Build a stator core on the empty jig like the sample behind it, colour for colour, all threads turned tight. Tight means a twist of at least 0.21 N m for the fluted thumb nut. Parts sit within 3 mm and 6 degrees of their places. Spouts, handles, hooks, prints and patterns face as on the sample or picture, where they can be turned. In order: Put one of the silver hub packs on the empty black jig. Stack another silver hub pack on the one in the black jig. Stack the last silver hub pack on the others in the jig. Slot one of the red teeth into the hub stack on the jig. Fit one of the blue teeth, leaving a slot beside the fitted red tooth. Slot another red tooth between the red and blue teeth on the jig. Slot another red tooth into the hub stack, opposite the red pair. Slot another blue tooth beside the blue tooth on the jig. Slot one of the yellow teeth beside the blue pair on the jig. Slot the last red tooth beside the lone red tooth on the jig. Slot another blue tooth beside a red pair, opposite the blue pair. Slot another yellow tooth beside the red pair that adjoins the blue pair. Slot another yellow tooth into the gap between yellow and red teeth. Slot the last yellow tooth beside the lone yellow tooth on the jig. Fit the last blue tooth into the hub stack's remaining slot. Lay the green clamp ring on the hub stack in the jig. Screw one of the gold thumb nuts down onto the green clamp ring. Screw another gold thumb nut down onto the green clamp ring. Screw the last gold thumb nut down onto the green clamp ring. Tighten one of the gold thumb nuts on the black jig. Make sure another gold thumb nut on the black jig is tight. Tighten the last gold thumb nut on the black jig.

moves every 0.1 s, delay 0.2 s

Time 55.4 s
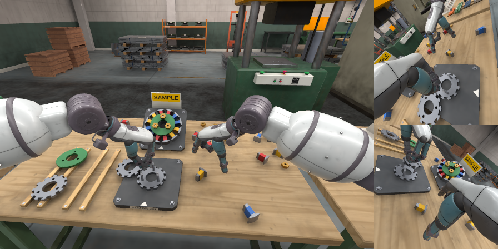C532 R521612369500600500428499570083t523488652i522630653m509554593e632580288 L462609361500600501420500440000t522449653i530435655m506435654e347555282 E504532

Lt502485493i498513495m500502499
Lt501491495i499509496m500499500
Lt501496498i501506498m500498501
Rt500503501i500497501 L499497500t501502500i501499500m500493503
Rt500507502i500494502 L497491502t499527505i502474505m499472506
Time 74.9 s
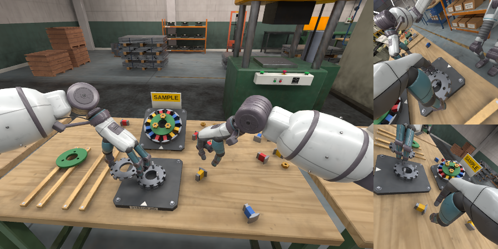C532 R521612369500600500428500570013t521534653i523582655m508555593e632580288 L452609356499600499404499528094t522499654i530385655m506385654e351555288 E504532

L522499502501503500500
L510499501
hold
hold
L500498499
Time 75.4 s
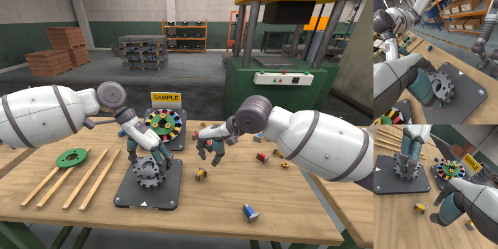C532 R521612369500600500428500570013t521534653i523582655m508555593e632580288 L467609358499600500406499534094t522499654i530385655m506385654e361557298 E504532

hold
hold
hold
hold
L501501501500500499500
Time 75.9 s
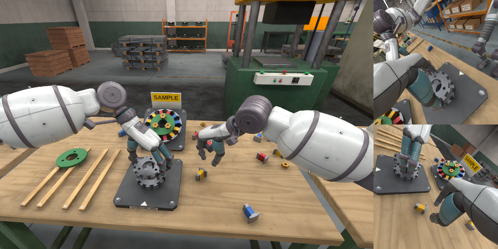C532 R521612369499600500428500570013t521534653i523582655m508555593e632580288 L467609358499600500406499534094t522499654i530385655m506385654e360557298 E504532

L503503502499500498500
L503505502e502500502
L501504501500501500500
L500504500
L500503499
hold
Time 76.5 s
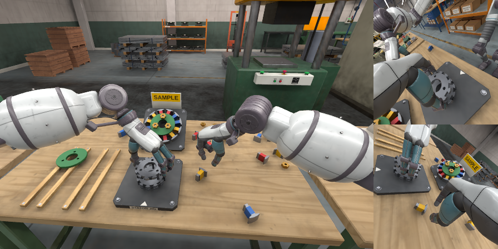C532 R521612369500600500428500570013t521534653i523582655m508555593e632580288 L468611358501600499406501534094t522499654i530385655m506385654e361558298 E504532

hold
L501499500
hold
hold
hold
hold
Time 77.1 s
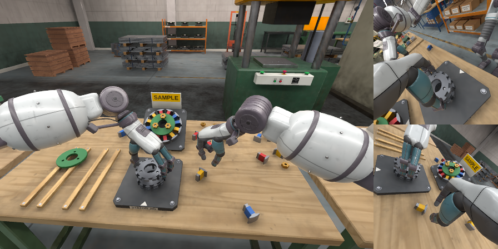C532 R521612369500600500428500570013t521534653i523582655m508555593e632580288 L468613358501600499406501534094t522500654i530385655m506385654e361558298 E504532

L500502499
L500505499
L500509500
L500509500
L500510500
L500508499
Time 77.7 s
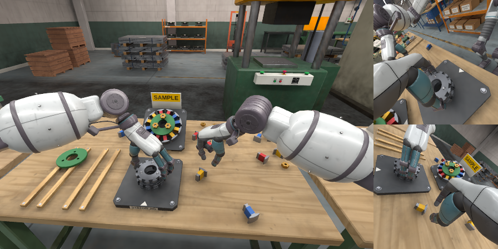C532 R521612369500600500428500570013t521534653i523582655m508555593e632580288 L468616358501600500406501534094t522500654i530385655m506385654e361559298 E504532

hold
L500500500
hold
hold
L500500499t501471500i500518501m500509500
Lt500490501i500506501m500503500
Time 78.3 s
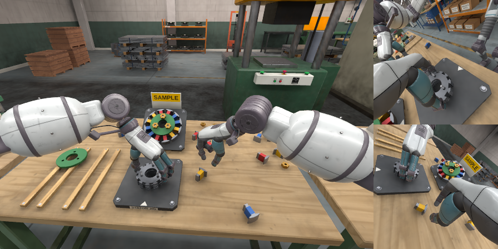C532 R521612369500600500428500570013t521534653i523582655m508555593e632580288 L468619358501600499406501534094t522500654i530385655m506385654e361561298 E504532

Lt500501500i500499500m500499500
hold
L500499500
Lt500500501i500499500m500499500
Lt500502500i500497500m500497500
Lt500506500i500493500m500491500
Lt500510498i500491499m500489500
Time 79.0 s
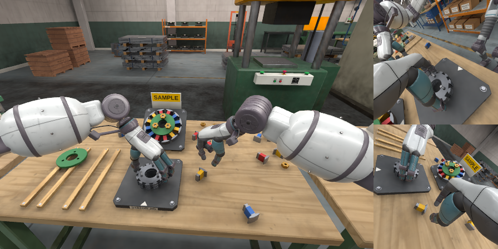C532 R521612369500600500428499570013t521534653i523582655m508555593e632580288 L468619358501600500406501534100t521503654i530382655m506383654e361561298 E504532

Lt500509498i500492498m500490500
Lm500495500
Li500497499
hold
hold
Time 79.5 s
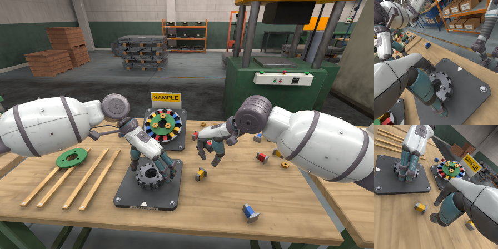C532 R521612369500600500428499570013t521534653i523582655m508555593e632580288 L468619358501600500406501534119t521514652i530371653m506370655e361561298 E504532

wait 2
L500499500
L500494500
L500487500
L500477500e499489501
L500470500e499486501
L500473500e499487501
L500481500
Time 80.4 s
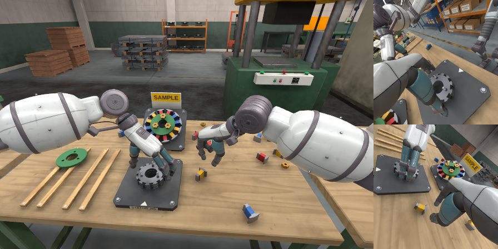C532 R521612369500600500428500570013t521534653i523582655m508555593e632580288 L468614358501600500406501535119t521514652i530370653m506370655e361559298 E504532

L500492500
hold
hold
hold
hold
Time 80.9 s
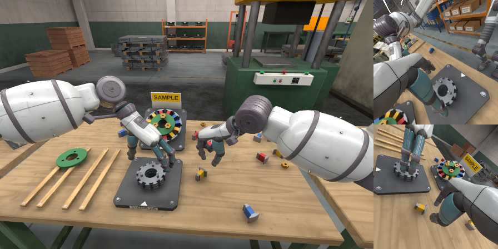C532 R521612369500600500428499570013t521534653i523582655m508555593e632580288 L468605358501600500406501534119t521514652i530370653m506370655e361555299 E504532

Li498500500m500508500
L500500500i496500500m500532494
Li493500500m501562471
Li493501500m502563445
Lm502538452
hold
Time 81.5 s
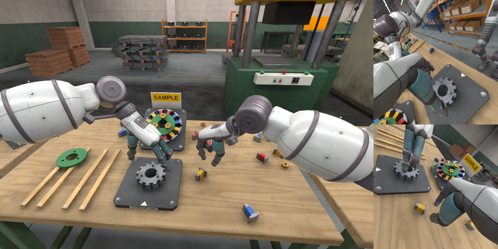C532 R521612369500600500428499570013t521534653i523582655m508555593e632580288 L468605358501600500406501534098t521514652i525370653m506422637e361555299 E504532

Lm501503491
Lm501501494
hold
hold
hold
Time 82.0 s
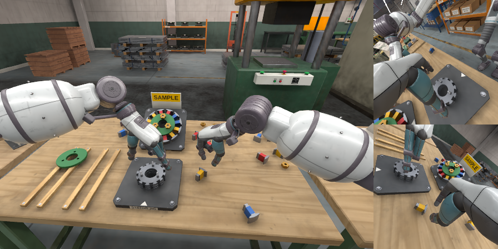C532 R521612369500600500428499570013t521534653i523582655m508555593e632580288 L468605358501600500406501534085t521514652i521371653m509446595e361555299 E504532

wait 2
L496498508500495500500t500498501i500507502
L490496518500489500500t500495502i500511502
L481493534500480500500t500492501i500513501
L474492546500474500500t500490501i500511500e493493493
L470490555501469500500t500490500i500510500e494489495
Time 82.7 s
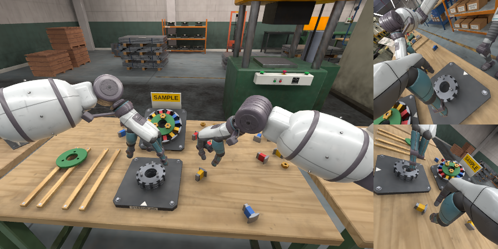C532 R521612369499600500428499570013t521534653i523582655m508555593e632580288 L466604363500600499403501525077t522510653i522380655m509446593e360555298 E504532

L469489558501467500500t500490500i500510500e496489497
L468489558501466501500t500490500i500510500e498489499
L468487559501466501500t500490500i500510500
L468488559502465501500t500489500i500510500
L468489559502465501500t499489500i500511500
